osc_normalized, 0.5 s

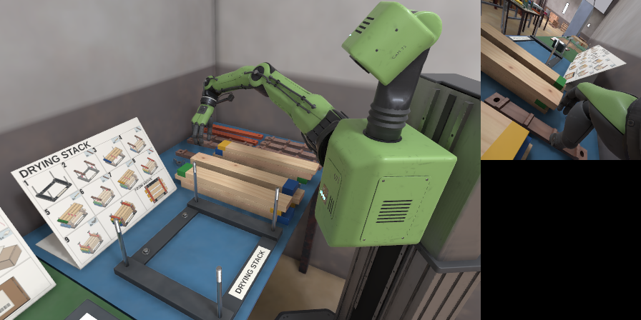R 408 -586 97, 0 5 -100, 51 86 4, 47, tips 15 16 124, 23 78 125, 6 78 125, -10 40 66. Base. Camera 367 475 609, -9 -86 -50, -100 9 3

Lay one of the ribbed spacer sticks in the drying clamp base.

[0.003, -0.001, -0.195, 0.000, 0.000, 0.000, 0.01, 0.000, 0.000, 0.000, 0.000, 0.000, 0.000, 0.000, 0.000, 0.000, 0.000, 0.000, 0.000, 0.000, 0.000, 0.000]
